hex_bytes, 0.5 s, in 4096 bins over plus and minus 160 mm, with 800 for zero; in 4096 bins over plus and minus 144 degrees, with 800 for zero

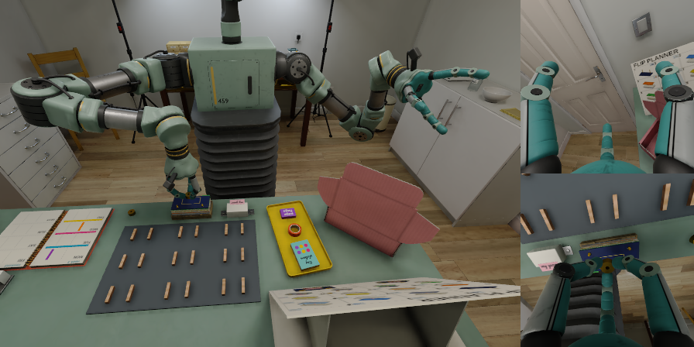R -220 527 533, 0 100 0, -82 0 58, 17, tips 0 -16 147, 15 8 146, -14 8 147. L 441 233 534, 29 7 -96, -95 -7 -29, 142, tips 0 82 147, 71 -41 147, -71 -41 147. Base. Camera 627, 1 64 77, 100 -1 0

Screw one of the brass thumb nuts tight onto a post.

7686A381D8018045D8FCF8008008008008008008008008007FF7FC801800800800000800800800800800800800800800800800800
